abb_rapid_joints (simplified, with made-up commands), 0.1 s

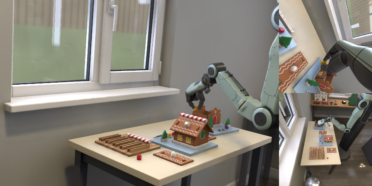R joints 49 0 124 -9 -79 -32, 368 -397 146, -23 -43 -88, 88 -48 1, 3, tips 20 41 148, 21 74 149, 8 53 77, -13 51 68. Torso joints 688. Base. Camera 524 1464 501, 8 -98 -17, -99 -9 8
MoveAbsJ [48.7,-0.2,124.5,-9.0,-79.2,-31.9], v10, fine, tool0;
g_MoveTo 3.5;
Set_thumb [19.7,41.0,148.3];
Set_index [21.5,73.8,149.5];
Set_middle [8.4,53.3,76.7];
Set_ring [-13.4,50.8,67.5];
Set_torso [687.8];
Set_base [0.0,0.0,0.0];

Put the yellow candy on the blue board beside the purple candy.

MoveAbsJ [57.2,-2.1,126.0,-3.4,-78.2,-39.0], v400, fine, tool0;
g_MoveTo 0.0;
Set_thumb [20.6,51.1,145.4];
Set_index [22.9,63.8,146.5];
Set_middle [8.4,53.3,76.6];
Set_ring [-13.3,50.8,67.5];
Set_base [0.2,0.0,0.0];
